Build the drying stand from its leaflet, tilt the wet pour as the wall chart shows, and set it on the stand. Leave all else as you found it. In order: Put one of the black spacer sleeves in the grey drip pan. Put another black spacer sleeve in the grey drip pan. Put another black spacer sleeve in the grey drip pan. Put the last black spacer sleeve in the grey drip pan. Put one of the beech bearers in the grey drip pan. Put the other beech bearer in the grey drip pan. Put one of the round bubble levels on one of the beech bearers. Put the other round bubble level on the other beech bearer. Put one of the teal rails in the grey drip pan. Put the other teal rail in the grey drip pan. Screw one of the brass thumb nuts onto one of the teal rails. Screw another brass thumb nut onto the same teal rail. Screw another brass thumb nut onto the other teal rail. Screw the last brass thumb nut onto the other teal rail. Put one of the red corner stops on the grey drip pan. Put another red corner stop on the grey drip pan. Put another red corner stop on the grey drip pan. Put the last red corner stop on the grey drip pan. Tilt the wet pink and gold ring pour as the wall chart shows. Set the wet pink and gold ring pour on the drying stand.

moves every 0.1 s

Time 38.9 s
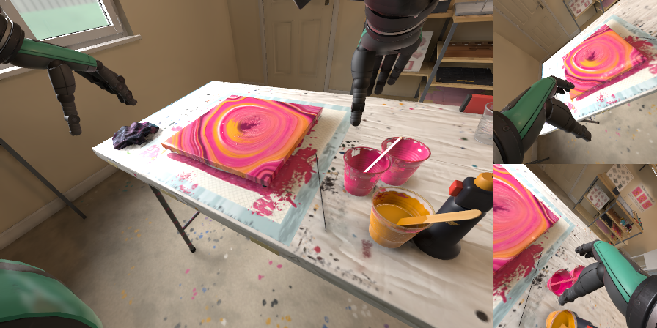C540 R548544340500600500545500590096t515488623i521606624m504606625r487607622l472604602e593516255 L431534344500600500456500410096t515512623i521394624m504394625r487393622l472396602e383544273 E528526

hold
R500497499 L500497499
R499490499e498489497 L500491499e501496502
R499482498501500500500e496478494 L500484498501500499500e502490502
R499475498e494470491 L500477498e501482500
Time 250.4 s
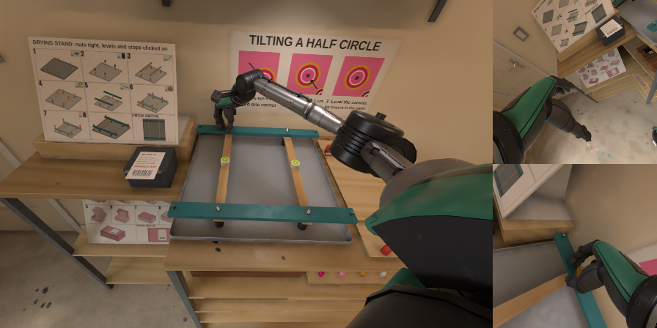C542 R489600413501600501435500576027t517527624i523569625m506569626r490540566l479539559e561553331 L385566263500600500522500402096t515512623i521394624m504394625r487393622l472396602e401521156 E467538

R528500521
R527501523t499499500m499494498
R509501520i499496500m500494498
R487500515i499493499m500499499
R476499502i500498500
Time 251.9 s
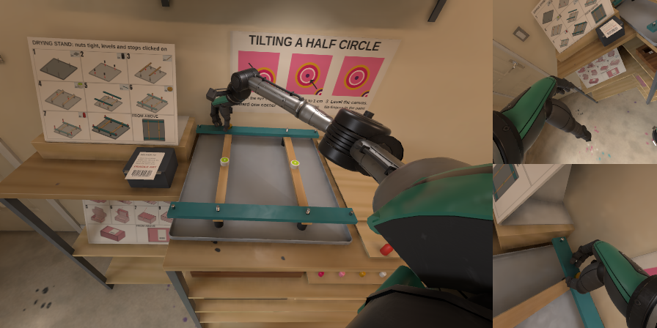C542 R486600414501600500435500576028t515526624i524568625m506568625r490540566l479539559e556552332 L385567263500600500522500402096t515512623i521394624m504394625r487393622l472396602e401521156 E467538

R519500494e523499498
R524500511
R528500522m500499500
R527501524m499493499
R509501520m499493499
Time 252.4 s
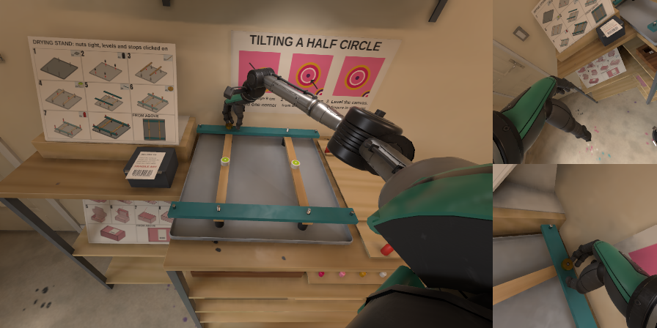C542 R498600420501600500435500576029t515525624i524571626m506568625r490540566l479539559e560551332 L385567263500600500522500402096t515512623i521394624m504394625r487393622l472396602e401521156 E467538

R487500514i499494499m500499500
R476499502i500498500
R478499492
R479499485
R479499480t507504500i500501500
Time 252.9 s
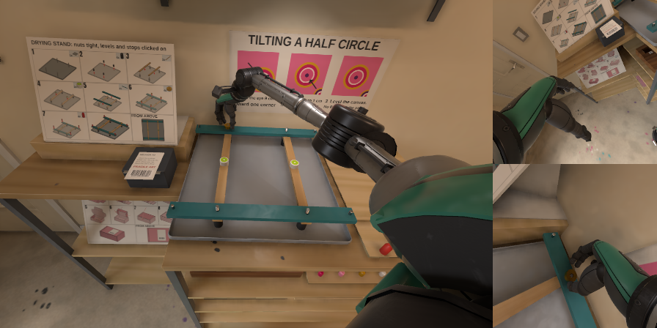C542 R489600420501600500435501576035t508518625i524568625m506568625r490540566l479539559e552551333 L385566263500600500522500402096t515512623i521394624m504394625r487393622l472396602e401521156 E467538

R489500477t510509500
R505500479
R518500494t500501500
R525499511e509496500
R528500521t498499500e500494501
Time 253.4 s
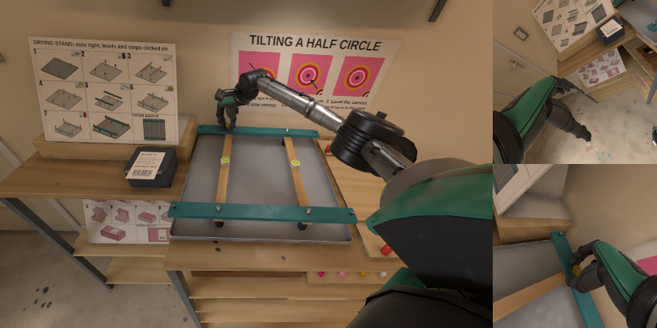C542 R493599416500600501435500576031t516526625i524569625m508574627r490540566l479539559e561552332 L385566263500600500522500402096t515512623i521394624m504394625r487393622l472396602e401521156 E467538

R528501524e494495502
R508501520i499496499m499494498e480495503
R487501514i499494499m500499500
R476500502i500498500
R479499492
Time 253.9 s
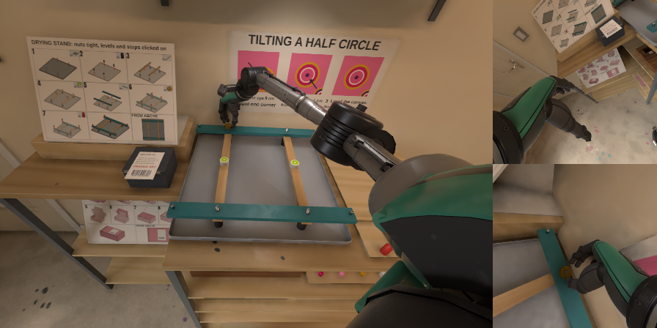C542 R492600423501600500435501576028t513525625i524568625m507568625r490540566l479539559e551550333 L385566263500600500522500402096t515512623i521394624m504394625r487393622l472396602e401521156 E467538

R479499484
R479499480t507503500i500501500
R489499477t509508499
R505500479t505507499
R518500494t500502500
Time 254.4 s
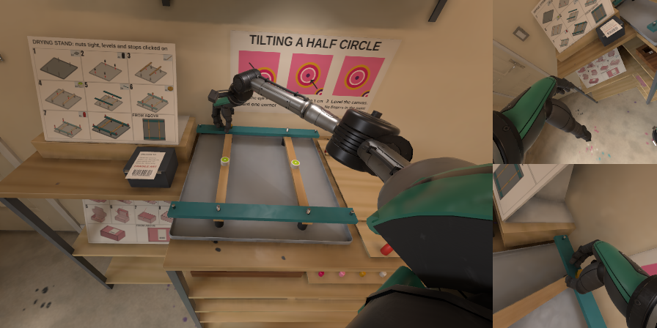C542 R488600412501600501435500576027t517526624i524569625m507568626r490540566l479539559e560552332 L385566263500600500522500402096t515512623i521394624m504394625r487393622l472396602e402521156 E467538

R525500511t499500500
R528500521
R527501523t499499500m498494498
R508501520i499496499m499494498
R487500514i499494499m500499499
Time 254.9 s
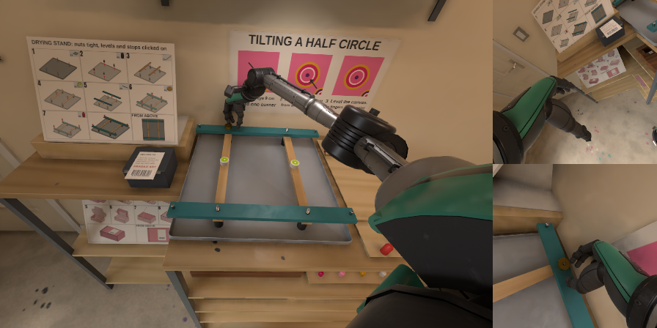C542 R495600422500600500435500576028t515525624i524569625m506567625r490540566l479539559e557551332 L385566263500600500522500402096t515512623i521394624m504394625r487393622l472396602e401521156 E467538

R476499502m500501500
R479499492i500500501
R480500484e507501499
R479500480t507504500
R489499477t509508500
